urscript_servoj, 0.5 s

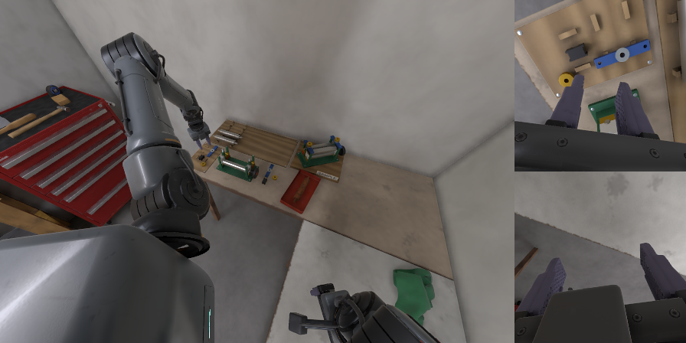R joints 135 -1 -119 122 -43 24 -149, 319 24 243, 0 0 -100, 0 -100 0, 94. L joints 32 121 -107 84 -16 29 9, -13 794 109, 4 6 -100, 89 44 6, 40. Torso joints 645. Base. Head 82 52. Camera 171 74 755, 9 61 -79, 99 -14 0
servoj([2.3511, -0.0088, -2.0806, 2.1236, -0.7456, 0.4268, -2.6054]) # right
rq_move(0) # right
servoj([0.5510, 2.1109, -1.8675, 1.4664, -0.2784, 0.5054, 0.1525]) # left
rq_move(147) # left
set_torso([0.645])
set_base([0.000, 0.000, 0.0000])
set_head([1.4257, 0.9115])

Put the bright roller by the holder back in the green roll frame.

servoj([0.6132, 1.9332, -1.7477, 1.1431, -0.4191, 0.5752, 0.4397]) # left
set_base([0.000, 0.000, -0.0002])
set_head([1.4235, 0.9116])
